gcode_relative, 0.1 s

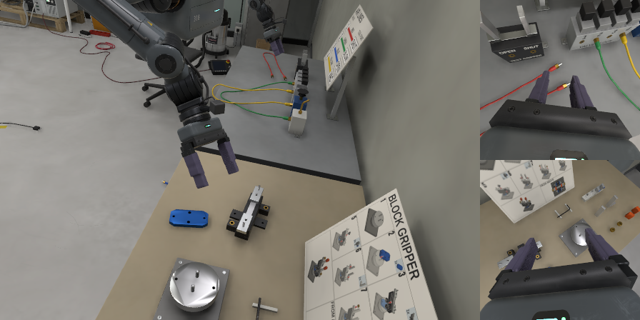R 414 -508 1081, 64 -31 -70, -26 -95 18, 94. L 167 690 961, 60 -9 -80, -15 -99 0, 41. Base. Camera 633 -1005 1556, -26 74 -62, 90 42 13

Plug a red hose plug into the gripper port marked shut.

T2 G91 G1 X3.7 Y6.1 Z-3.1 A0.0 B0.0 C-6.5 S41.5
